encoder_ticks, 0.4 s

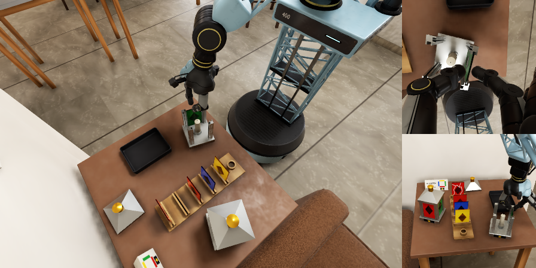R joints -38 45 -49 116 53 32 56, 688 -34 172, 16 -12 -98, -20 -98 8, 9, tips 0 -18 177, 30 114 166, 0 15 179, -30 115 165. Torso joints 589. Camera 948 326 718, -31 -39 -87, -76 65 -2
1620,2560,1496,3367,2656,2409,2689,9,0,-18,177,30,114,166,0,15,179,-30,115,165,589

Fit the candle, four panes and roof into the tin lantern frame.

1674,2535,1592,3308,2584,2435,2456,16,0,-21,176,30,124,157,0,18,178,-30,124,158,589
